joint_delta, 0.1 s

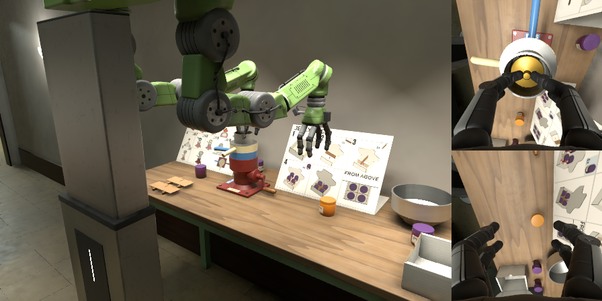R joints 9 -7 79 39 57 -144 55, 527 -267 1030, 0 0 -100, 99 -11 0, 90, tips 19 -53 147, 18 53 147, -18 53 147, -18 -53 147. L joints -14 22 54 32 57 -143 -106, 589 68 1034, -6 0 -100, 100 6 -6, 9, tips 18 12 146, 18 -13 147, -18 -48 147, -18 47 146. Torso joints 807. Base. Camera -495 -734 1344, 73 62 -27, 64 -77 -3

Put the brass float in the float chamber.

R500499501500500500500501t500500500i500501500m500500500r500500500 L500499501500500499501501t500504500i500498500m500500500r500501500 B500500500
